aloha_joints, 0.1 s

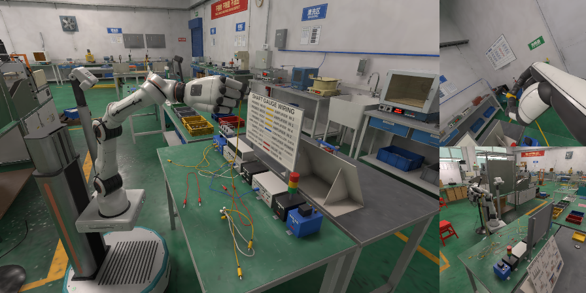R joints 36 14 52 31 40 20, 737 -304 1406, 90 34 -28, 41 -86 29, 0, tips 26 52 154, 26 79 156, 9 64 89, -14 61 79, -31 60 72. Torso joints 295. Base. Camera 622 -1019 1554, 4 91 -42, 100 -4 0
[0.632, 0.236, 0.912, 0.540, 0.693, 0.341, 0.00, 0.026, 0.052, 0.154, 0.026, 0.079, 0.156, 0.009, 0.064, 0.089, -0.014, 0.061, 0.079, -0.031, 0.060, 0.072, 0.295, 0.000, 0.000, 0.000]

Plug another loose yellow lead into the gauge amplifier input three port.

[0.614, 0.218, 0.908, 0.520, 0.646, 0.403, 0.00, 0.027, 0.061, 0.150, 0.027, 0.071, 0.153, 0.009, 0.064, 0.089, -0.015, 0.062, 0.079, -0.031, 0.060, 0.072, 0.295, 0.000, 0.000, 0.000]
